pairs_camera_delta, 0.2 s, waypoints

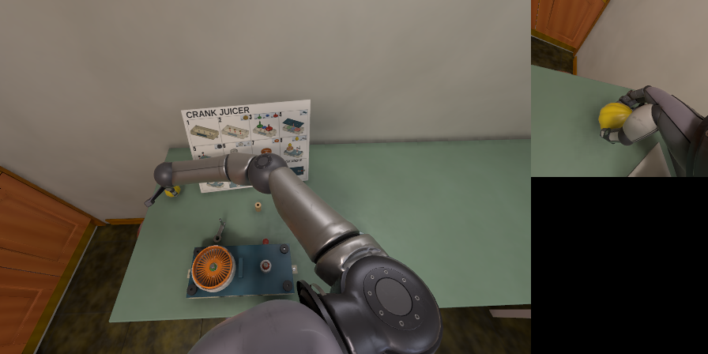R -347 47 701, 0 57 82, -73 -56 39, 44, tips 13 12 104, 17 68 105, 3 69 105, -10 63 102. Base. Head -22 55. Camera 634, 0 -57 -82

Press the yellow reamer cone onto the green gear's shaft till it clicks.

position x=+1 y=-25 z=-35 rotation rx=+0.0 ry=+0.1 rz=+0.0 grip=-15 thumb thumb_x=+1 thumb_y=+23 thumb_z=-5 index index_x=-1 index_y=-14 index_z=-2 middle middle_x=+0 middle_y=-9 middle_z=-2 ring ring_x=+0 ring_y=-2 ring_z=+0 | base forward=+0 left=+0 turn_left=+0.0 | head pan=+0.1 tilt=-0.1
